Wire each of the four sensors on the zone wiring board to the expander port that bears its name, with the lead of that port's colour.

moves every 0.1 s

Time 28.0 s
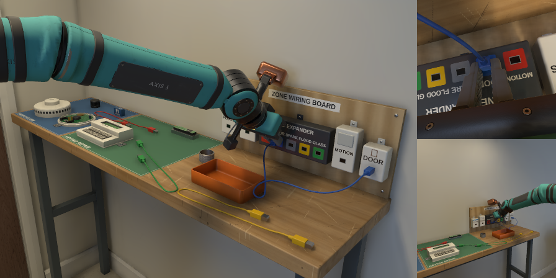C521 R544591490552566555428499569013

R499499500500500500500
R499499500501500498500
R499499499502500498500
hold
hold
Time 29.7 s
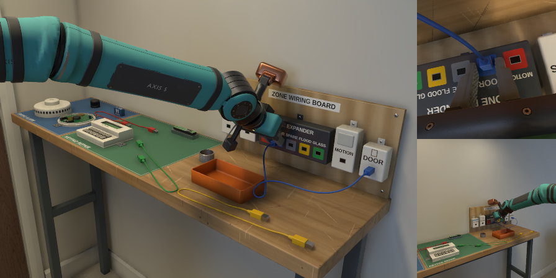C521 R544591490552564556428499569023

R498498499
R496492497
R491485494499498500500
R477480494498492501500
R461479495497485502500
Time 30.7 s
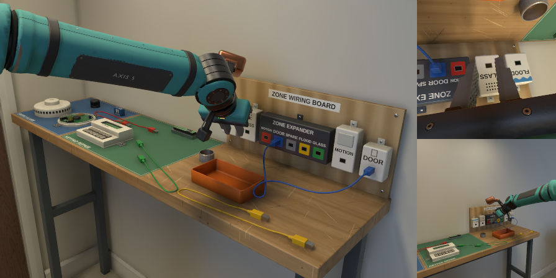C521 R515585488525571566406501535023

R413503495496465502500
R412504495498465501500
R411504495500465501500
R411507496501465501500
R414510498502465501500
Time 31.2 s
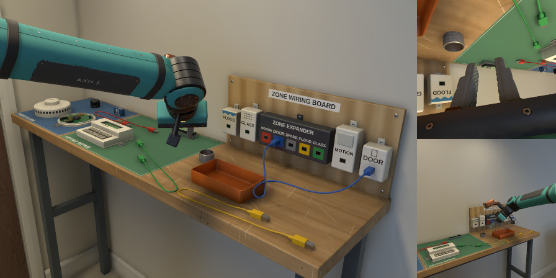C521 R482587487494573569400501490023

R423519506503468501500
R435527513503472502500
R452529516502478502500
R468525515502485502500
R482516509501491501500
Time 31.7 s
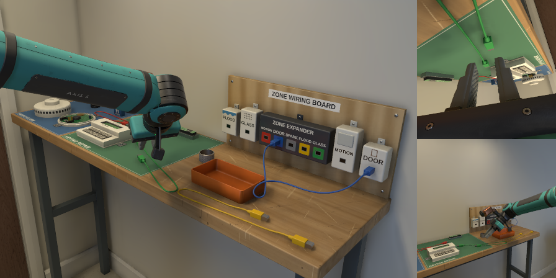C521 R461597492472570565408500460023

R490508504
hold
R498500500
hold
hold
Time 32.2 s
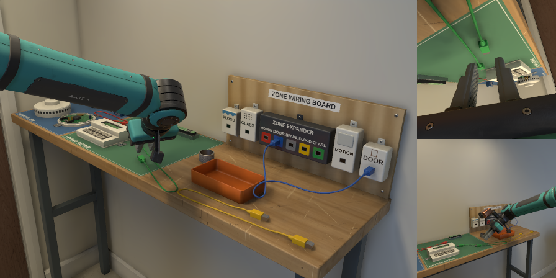C521 R460598493470570565410500457023

hold
R497503505501500501500
R494509511502500501500
R491518520504501502500
R489524524505501502500
R490525522
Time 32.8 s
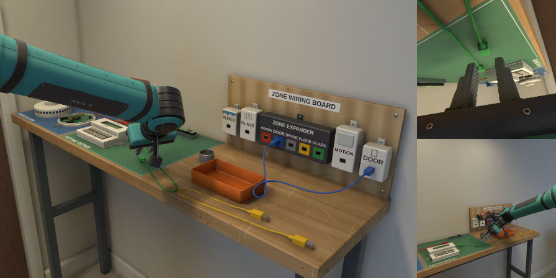C521 R458603498469567567409500458023

R492522515
R495514508
hold
hold
R499500500500500500477
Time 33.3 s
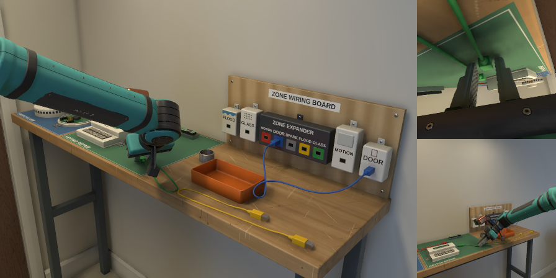C521 R456609502469566568409500458023

hold
hold
hold
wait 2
R500491500500502500500
R503482500499505500500
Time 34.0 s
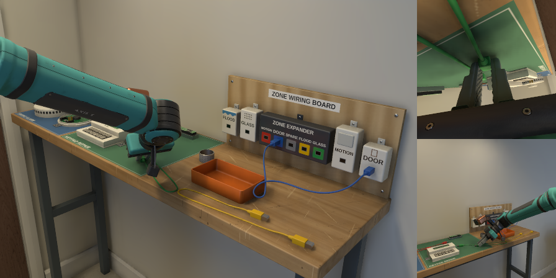C521 R456608502469566568409500459013

R511470501498512499500
R521461501497519499500
R531454501496526498500
R539450501495531498500
R547455500496533498500
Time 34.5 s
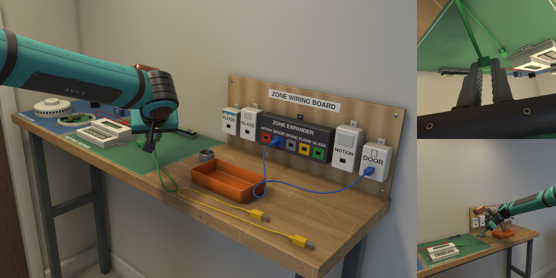C521 R466593502489570570401499486013

R555462499498534498500
R563474497500535498500
R569485494502535498500
R572493492503535498500
R574496491504535498500
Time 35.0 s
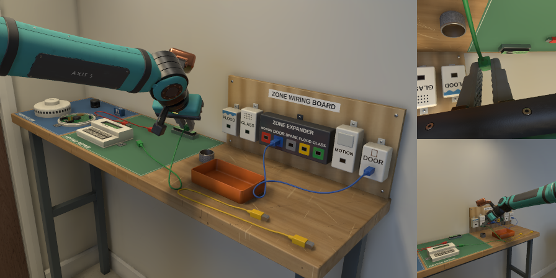C521 R488586501519570569403500526013

R574498492504535498500
R573501495503533498500
R567508502503528497500
R557513509502522497500
R543517513502515498500
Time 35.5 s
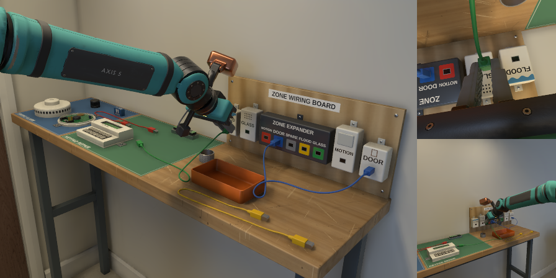C521 R516588500547567557423500564013

R530516514501510498500
R518510510
hold
hold
R500500500
hold
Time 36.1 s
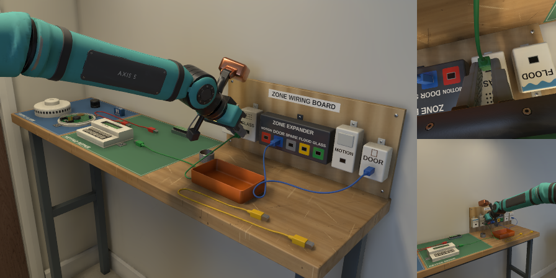C521 R523591503552566554427500569013

hold
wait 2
R499498500
R500498502501501501500
R502498503
R503498505
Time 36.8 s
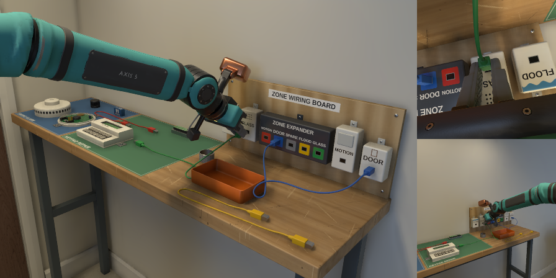C521 R523592504552566554428499569013

R504498505
R504498505
R504498505
R504498505
R505498506
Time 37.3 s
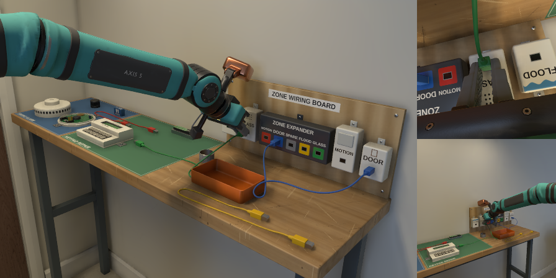C521 R525591506551567554428499569013

R506499507
R506499507
R507499508
R508499509
R508499509
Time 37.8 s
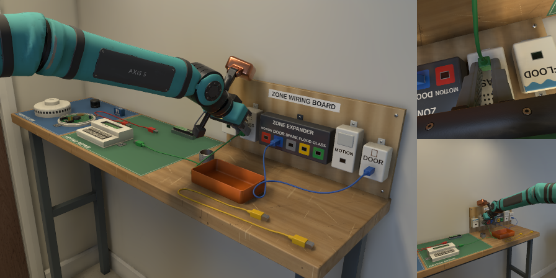C521 R526591507551567554428499569013

R508498510
R510499511
R500499500501500499500
hold
hold
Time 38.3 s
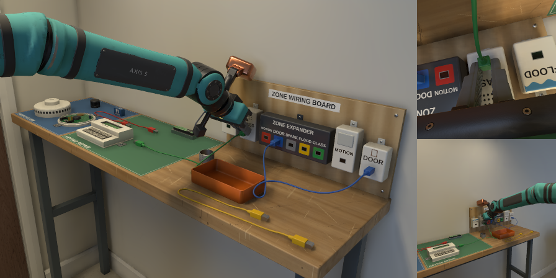C521 R526591508551568553428499569013

hold
hold
hold
R498498499502500499500
R498498498
R497498498501500499500
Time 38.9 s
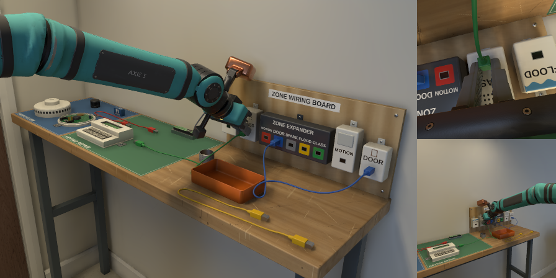C521 R526592508551566555428499569013

hold
hold
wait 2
R498498498500500500510
hold
R499498499
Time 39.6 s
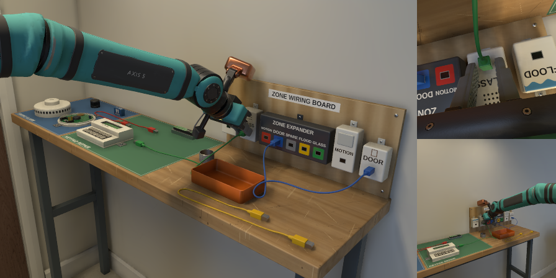C521 R526591507552566555428499569023

hold
R499500500
R498498499
R495492496500499500500
R492485494499497500500
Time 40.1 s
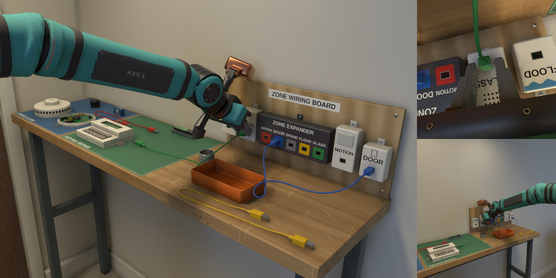C521 R526591507552566555428499569023

R483481494498492501500
R473480496497485502500
R463483500496477503500
R456487503496472503500
R452492506495468503500
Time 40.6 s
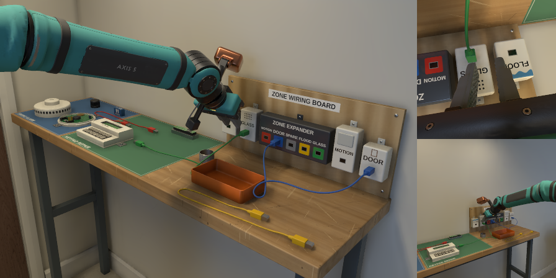C521 R516585506538569561416500554023

R450496508496467502500
R448498509496466502500
R446501509497466501500
R445502510497466501500
R445503510498466501500
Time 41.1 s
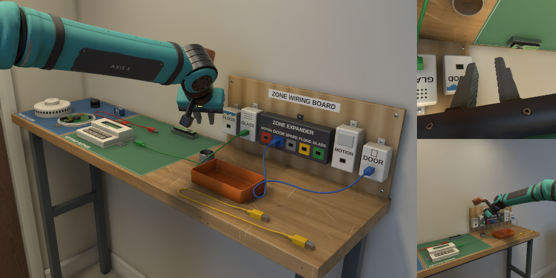C521 R497585510509574567401500513023

R445503510499466501500
R445504509500465501500
R445504509502465501500
R445504509502465502500
R446507510503466502500
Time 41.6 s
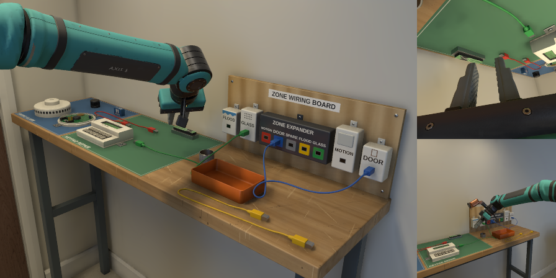C521 R477587514479573564405500469023

R448512512503466503500
R453520516503468503500
R459527519503471503500
R468527518503477503500
R476523515502483503500
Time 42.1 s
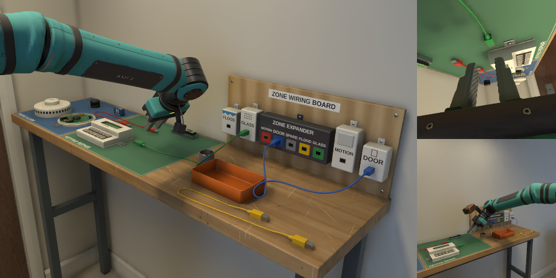C521 R461593519455571555423500436023

hold
R492506504501495501500
hold
R498500500
hold
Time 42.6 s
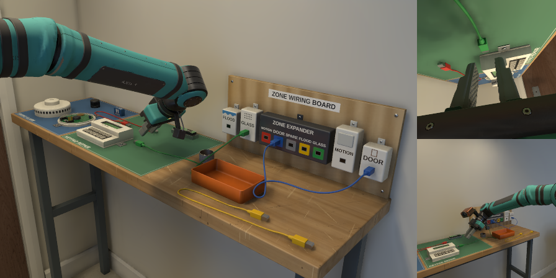C521 R457598522447569550431500428023

hold
hold
hold
R495504504
R490509508501501501500
R484518515502501503500
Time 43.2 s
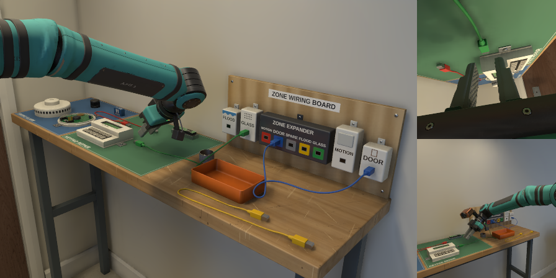C521 R456599524447568551431500428023

R481525518503502503500
R483526517503502503500
R487523512
R492515506
hold
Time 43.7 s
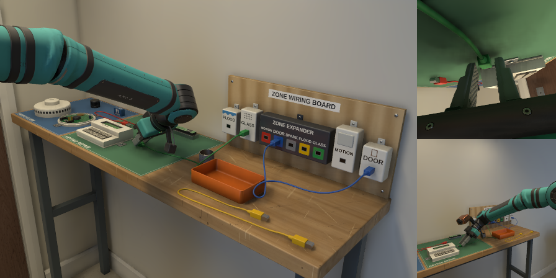C521 R451608529446565553430500429023

hold
R499500500500500500477
R499499500
hold
hold
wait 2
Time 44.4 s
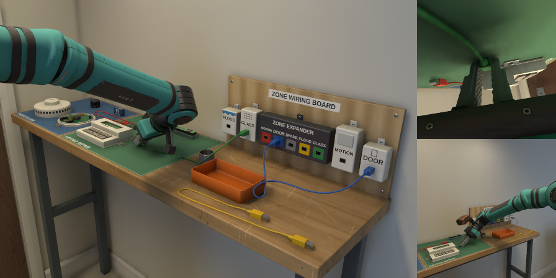C521 R450609530446565553429500429013

R500491499500501500500
R501481498499503499500
R504464495499507499500
R508448491498511498500
R513434487498516498500
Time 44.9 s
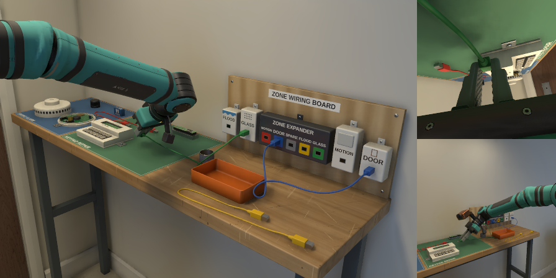C521 R452598528451566556424499435013

R516425484497519498500
R519420483497521498500
R521419481497522498500
R528422477497524498500
R537429472497526498500
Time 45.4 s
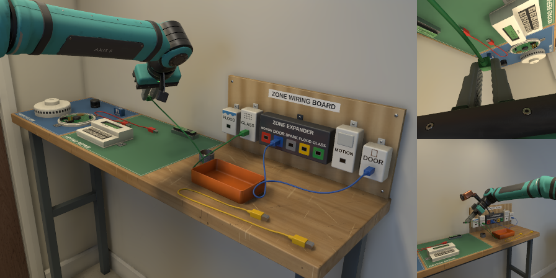C521 R461569521469570564409498458013

R549444465498527498500
R560461459498527498500
R568480455499526498500
R573495453499524499500
R575504452499523499500
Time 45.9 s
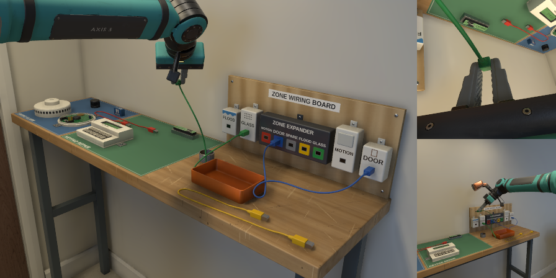C521 R484557505493572569400499491013

R576508452499523499500
R576510452500523499500
R576511452500523499500
R576511451501523499500
R576512451502523499500
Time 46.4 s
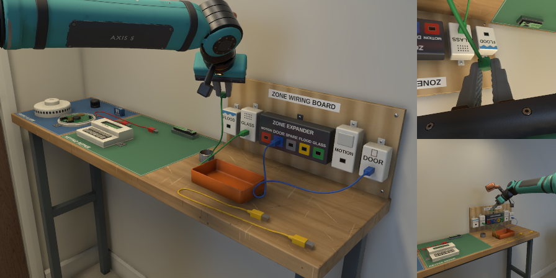C521 R513561487514571569402499521013

R575516451502523499500
R574521452502523498500
R571529454503524498500
R567538456503524497500
R561548461503524497500
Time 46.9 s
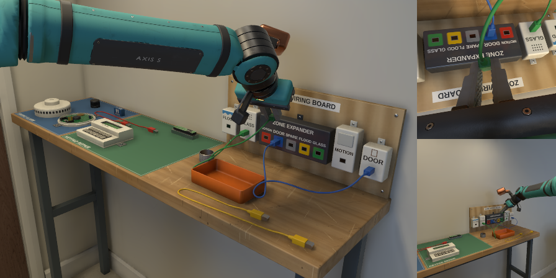C521 R540570469535568564413498550013

R555554468503523497500
R549553483502519498500
R543548497502515498500
R534537507
R525527511501506499500
